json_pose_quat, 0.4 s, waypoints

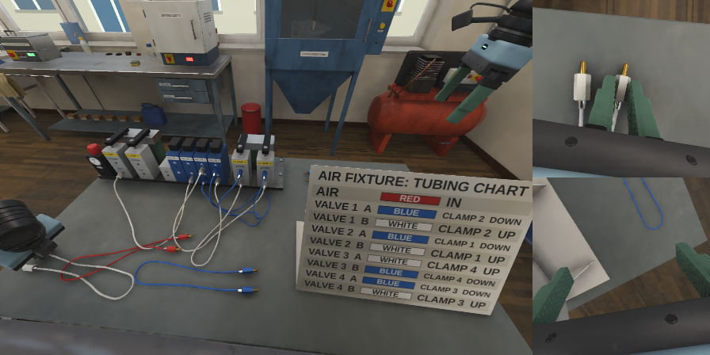R 621 -363 1190, 6 17 -98, 95 -31 0, 110. L 344 619 875, 9 50 -86, 99 -17 1, 15. Base. Head 5 44. Camera 169 7 1369, 72 6 -69, 9 -100 0
{"right": {"position": [0.621, -0.363, 1.190], "rotation": [0.052, -0.804, -0.587, -0.073], "gripper": 0.110}, "left": {"position": [0.344, 0.619, 0.875], "rotation": [0.167, -0.736, -0.623, -0.204], "gripper": 0.015}, "base": [0.000, 0.000, 0.000], "head": [0.087, 0.768]}

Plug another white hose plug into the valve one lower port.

{"left": {"position": [0.382, 0.574, 0.955], "rotation": [0.132, -0.824, -0.502, -0.228], "gripper": 0.000}, "head": [0.089, 0.766]}
